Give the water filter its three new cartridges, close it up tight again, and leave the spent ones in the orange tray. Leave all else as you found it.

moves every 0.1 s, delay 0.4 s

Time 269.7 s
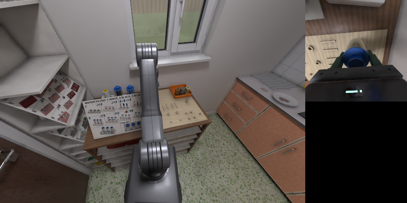C546 R501669442500600500476500597070e492548373

hold
hold
R492491499500498500500
R482481499500495500500
R471470498501493500500
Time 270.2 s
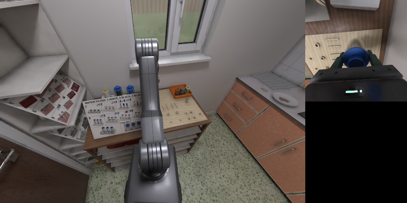C546 R501658442500600500476500597070e492542369

R465464497500492500500
R462461498500491500500
R461461498500491500500
R461461498500491501500
R462461498500491501500
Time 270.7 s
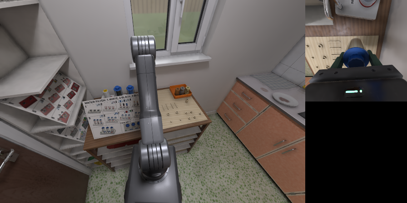C546 R490647441501600500467500594070e487537363

R461464498500491500500
R459470498500491500500
R454482497500491500500
R449493497500491501500
R446499498500491501500
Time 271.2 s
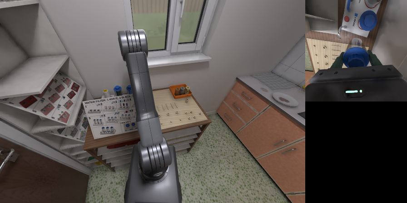C546 R469626441500600500451500587070e479532355

R446499498500491500500
R446499497500491500500
R447498496500491501500
R447499497500491501500
R447499497500491500500
